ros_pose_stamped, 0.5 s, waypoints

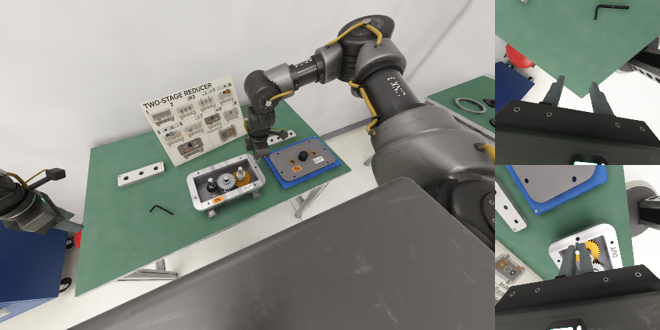R 465 -212 142, 0 0 -100, -99 13 0, 9. L 430 380 192, 0 -1 -100, -85 -53 0, 48. Base. Camera 117 -27 667, 53 -22 -82, -38 -92 0
right_pose: {position: {x: 0.4649, y: -0.2115, z: 0.1419}, orientation: {x: -0.659, y: 0.752, z: -0.003, w: 0.000}}
right_gripper: {position: 0.0087}
left_pose: {position: {x: 0.4298, y: 0.3801, z: 0.1921}, orientation: {x: 0.874, y: -0.485, z: 0.001, w: 0.003}}
left_gripper: {position: 0.0475}
base: {forward: 0.0000, left: 0.0000, turn_left: 0.000}

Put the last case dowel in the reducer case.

right_pose: {position: {x: 0.4651, y: -0.2108, z: 0.1254}, orientation: {x: -0.658, y: 0.753, z: -0.002, w: 0.001}}
right_gripper: {position: 0.0000}
left_pose: {position: {x: 0.4298, y: 0.3799, z: 0.1921}, orientation: {x: 0.874, y: -0.485, z: 0.000, w: 0.002}}
